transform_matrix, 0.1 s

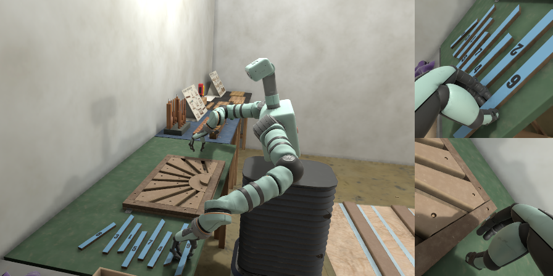R 467 -32 65, 0 1 -100, 97 23 1, 30, tips 12 18 105, 18 59 106, 3 62 105. L 326 709 6, 0 0 -100, -100 -1 0, 14, tips 13 -26 104, 18 -52 105, 3 -53 105. Base. Camera 130 1413 638, 18 -93 -32, -98 -20 4
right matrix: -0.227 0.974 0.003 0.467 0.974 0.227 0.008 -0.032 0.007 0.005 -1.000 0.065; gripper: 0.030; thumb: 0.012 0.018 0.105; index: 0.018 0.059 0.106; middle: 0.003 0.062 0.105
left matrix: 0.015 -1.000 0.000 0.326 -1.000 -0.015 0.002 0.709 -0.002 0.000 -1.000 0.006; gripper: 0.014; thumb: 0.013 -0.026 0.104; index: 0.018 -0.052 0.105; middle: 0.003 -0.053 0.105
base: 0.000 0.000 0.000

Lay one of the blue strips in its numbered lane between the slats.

right matrix: -0.177 0.984 0.003 0.471 0.984 0.177 0.006 -0.049 0.006 0.004 -1.000 0.065; gripper: 0.025; thumb: 0.013 0.021 0.104; index: 0.018 0.056 0.105; middle: 0.003 0.060 0.104
left matrix: 0.014 -1.000 -0.001 0.326 -1.000 -0.014 0.002 0.709 -0.002 0.001 -1.000 0.013; gripper: 0.000; thumb: 0.014 -0.038 0.100; index: 0.018 -0.045 0.103; middle: 0.003 -0.050 0.103
